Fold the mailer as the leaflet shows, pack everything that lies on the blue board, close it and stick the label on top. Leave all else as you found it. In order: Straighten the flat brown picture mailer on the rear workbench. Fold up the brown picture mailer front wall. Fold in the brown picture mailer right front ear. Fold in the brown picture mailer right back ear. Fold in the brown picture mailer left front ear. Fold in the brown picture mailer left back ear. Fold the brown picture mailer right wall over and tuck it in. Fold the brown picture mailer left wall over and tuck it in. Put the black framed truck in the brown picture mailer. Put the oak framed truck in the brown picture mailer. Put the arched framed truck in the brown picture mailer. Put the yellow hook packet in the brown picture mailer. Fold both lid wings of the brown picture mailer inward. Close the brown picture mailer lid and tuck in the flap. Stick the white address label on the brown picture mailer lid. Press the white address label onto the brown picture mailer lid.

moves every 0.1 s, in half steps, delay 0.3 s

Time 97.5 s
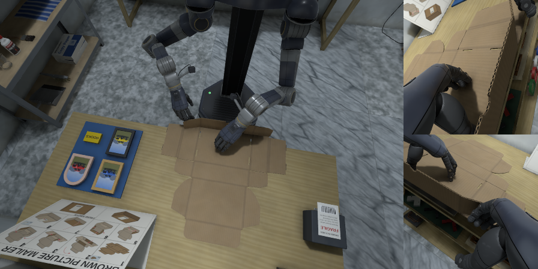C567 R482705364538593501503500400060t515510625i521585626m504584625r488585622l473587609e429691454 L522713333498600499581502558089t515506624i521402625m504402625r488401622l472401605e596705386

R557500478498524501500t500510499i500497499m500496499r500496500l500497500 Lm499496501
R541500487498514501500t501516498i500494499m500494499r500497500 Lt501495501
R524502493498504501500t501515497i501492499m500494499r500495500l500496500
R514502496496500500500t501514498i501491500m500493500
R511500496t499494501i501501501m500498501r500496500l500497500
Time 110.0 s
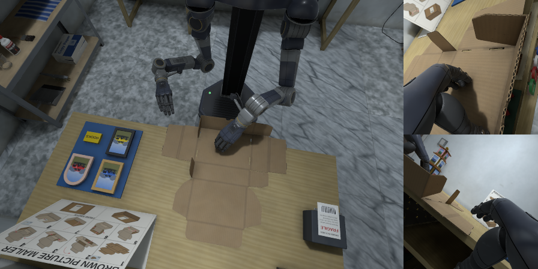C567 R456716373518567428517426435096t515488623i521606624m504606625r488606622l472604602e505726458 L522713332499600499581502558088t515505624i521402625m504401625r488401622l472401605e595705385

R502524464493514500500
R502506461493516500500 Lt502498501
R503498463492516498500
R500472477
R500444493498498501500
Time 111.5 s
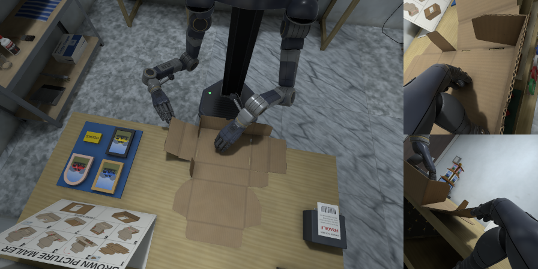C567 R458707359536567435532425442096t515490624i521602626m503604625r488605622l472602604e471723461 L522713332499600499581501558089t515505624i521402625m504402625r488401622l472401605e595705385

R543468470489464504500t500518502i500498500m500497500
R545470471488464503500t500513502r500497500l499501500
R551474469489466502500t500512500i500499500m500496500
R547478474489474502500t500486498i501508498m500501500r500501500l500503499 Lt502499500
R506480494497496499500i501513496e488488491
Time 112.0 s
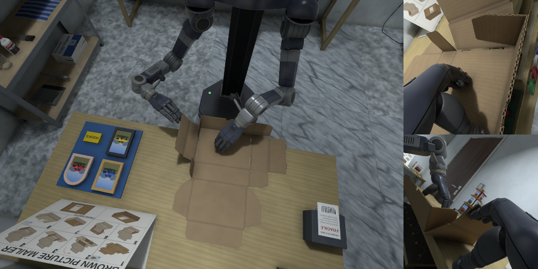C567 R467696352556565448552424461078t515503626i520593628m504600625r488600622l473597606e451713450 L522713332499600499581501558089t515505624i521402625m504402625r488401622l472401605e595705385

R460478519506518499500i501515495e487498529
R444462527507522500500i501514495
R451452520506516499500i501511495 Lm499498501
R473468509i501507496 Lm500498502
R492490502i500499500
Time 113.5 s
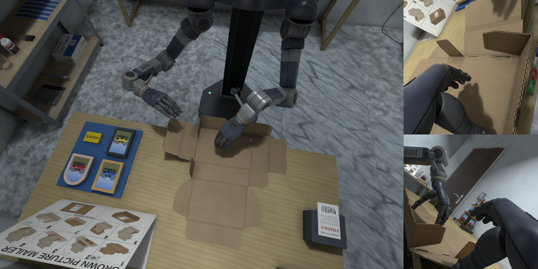C567 R464683352559564450554423465091t515494625i521600626m504600625r488601622l473598605e443706446 L522700332500600500581500558096t517507624i521397625m504394626r488398622l472400605e594698379

R530436491508504509500t500501500i500499500 L587490541512472516500i500504500m500511500r500505500l500503501
R552456485515508514500t500506501i500497500m500498500 L590498544512470516500i500504500m500505500r500504500
R571488478523510519500t500513502i500493501m500496500e475468482 L590500544514470515500i500503500m500504500r500501500e552534536
R578504474524510521500t500519502i500493501m500495500e474462476 L590502544514472515500t500499500i500499500m500501500e573522536
R580508473524512521500i500496500e477458465 L591502546513472513500t500493500i500501500m500502500e585516540
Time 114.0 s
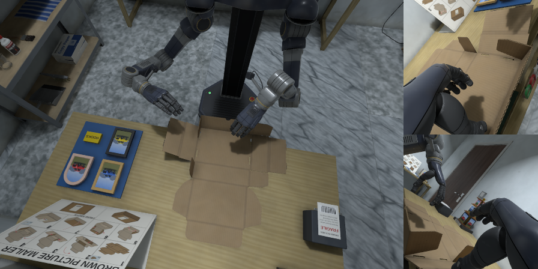C567 R467676351556568452556427462088t515496625i521600626m504599625r488599622l472599605e440703444 L537687341489599506569503572067t515492624i521411626m504410625r488413622l472412609e600700381

R581508475524512521500t500509500i500499499e481452453 L591500546514470515500t499500500i500502500e586514546
R581508475524512521500t500482497i500514497m500504500e484442442 L585504545514472515500t500496500m500502500e582514558
R580510473524512521500e492434432 L568530543511478510500t500504500m500501500e568526578
R578510474524512521500 L549560538507486508500e546540601
R578510474525512522500 L524580525t500503500m500499500e511550608
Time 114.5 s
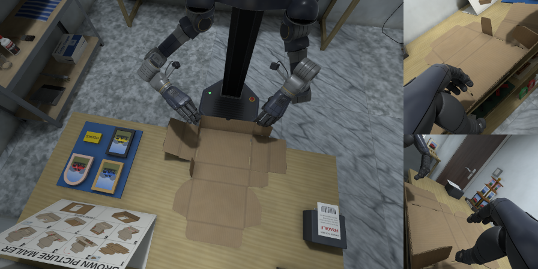C567 R486677344536586465563450441059t515515627i521584629m504594625r488599622l472599605e434692435 L561687353472595512546502589059t515488625i521413626m504414625r488414622l472412609e619706392

R577510473525510522500 L507584512501498502500e474550597
R577514473524510521500t500501500i500507498 L500554504e469532558
R576522475523512519500t500509501i500504499m500498500 L499518503
R563544481519510516500t500516502i500499500m500496500
R545570485514506512500t500498500i500504499m501500500
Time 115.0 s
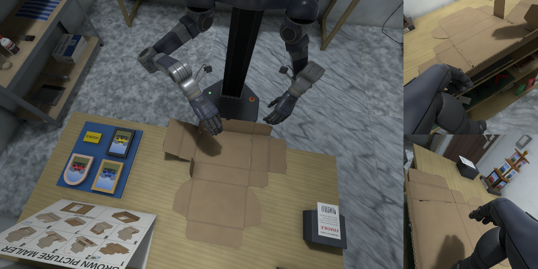C567 R507680337514598485564480426086t515495624i521595627m504599625r488599622l472599605e436672414 L572703361464592513535500594062t515491625i521415626m504415625r488414622l472412609e626717418

R522588494t500492499i501503498m500502500e519534493
R505594501e503548512
R498586504t500496499i500501499m500501500e497546518
R498572504
R498554501
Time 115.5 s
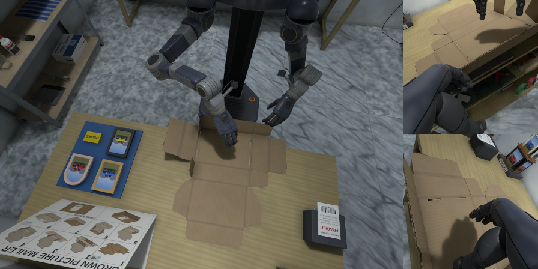C567 R521696333500600501560501420083t515499625i521598627m504598625r488599622l472599605e448668400 L572706361464592513535500594062t515491625i521415626m504415625r488414622l472412609e624719420

R501538502
R501518502
L500500500
R499514503
Rm500502501
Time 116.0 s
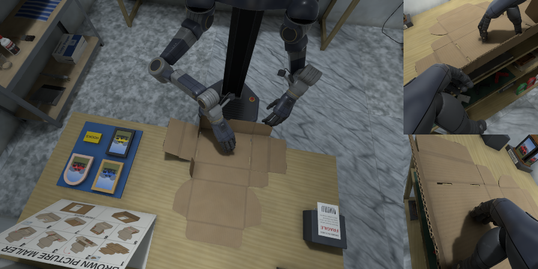C567 R521713332501600499559498420088t515495624i521599626m504597625r488599622l472599605e448677404 L572705361464593513535500594062t515491625i521415626m504415625r488414622l472412609e624719420

hold
hold
Rm500503501 L500500500
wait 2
Rm500504501 L496500470
L491500438i500499500r500501500
L484500430500496500500i501500500m500501500
Rt501499500m500504501 L475500436500492500500
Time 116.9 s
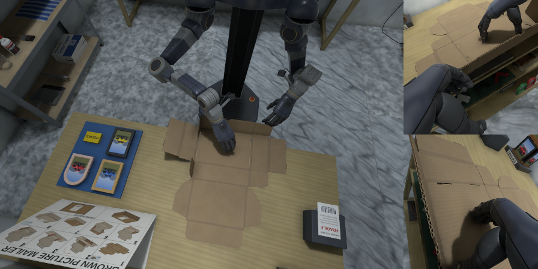C567 R521713332501600499559498420088t515495624i521599626m504597625r488599622l472599605e448678404 L572706361464593513535500594062t515491625i521415626m504415625r488414622l472412609e624719420

L460500449500484500500i500501500
R498514504504500502500m500505501 L447500462500476500500i500499500l500501500
L439500480500474500500t500495500i500501500m500501500
L440500497497476499500t500490500i500502500m500503500r500503500l500503500
Rm500505501 L456500501496484500500t501484498i500506499m500505499e485498483
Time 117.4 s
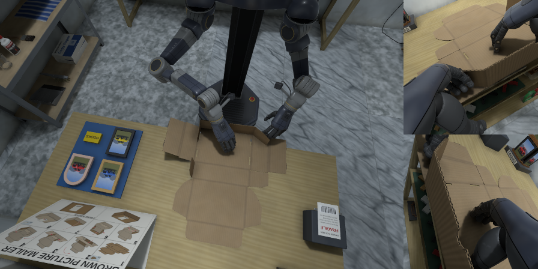C567 R521712332501600498559498420088t515495624i521599626m504597625r488599622l472599605e448678404 L564706343463593510526500597060t515491625i521416626m504416625r488415622l472412609e625713405

L475500501t501485498i500508499m500506499r500505500l500505500e495498491
Rm500505501 L487500498498500501500t501484497i500510499m500508499r500504500
L490500499496502500500t499506501i501499501m500503501r500504500
Rm499506501 L490502499i501499501m500501501r500504500l500503500
L490502499t499508502m500502501r500504500l500503500
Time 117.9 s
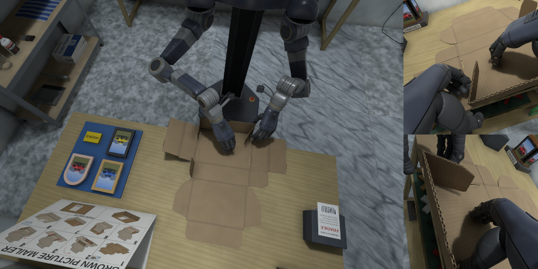C567 R521712332501600498559498420088t515496624i521599626m504598625r488599622l472599605e447678404 L553706341463593503512501599040t516477623i520423625m504420624r488418622l472417609e621712401

Rm499506500 L492500498498500501500t500496500i500504500m500501500r500508500l500508500
L492500498496502500500t501491499i500505499
L492500498496502500500m500500499
Rt500498500 L492500498497502502500t500493499i500504500m500502500r500503500l500503500
L493500500497502502500t501494499i500504500m500502500
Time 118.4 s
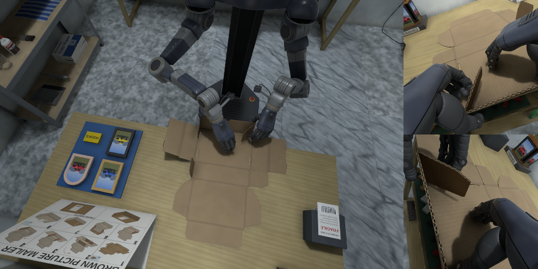C567 R521712333501600498559498420088t515496624i521599626m504598626r488599622l472599605e447678404 L551706341462593501512504599040t515480624i521425626m504425625r488425622l472423609e620712401

Rm499507500 L493500500t501492499m500502500
L493500500497500499500t502491498i500505499m500503499r500502500l501502500
L495500499496500500500t502490498i500506499m500503500
L495500499t502490498i500506499m500504500r500502500l500502500
L495500499498502501500t502490498i500506499m500503500r500502500l500502500
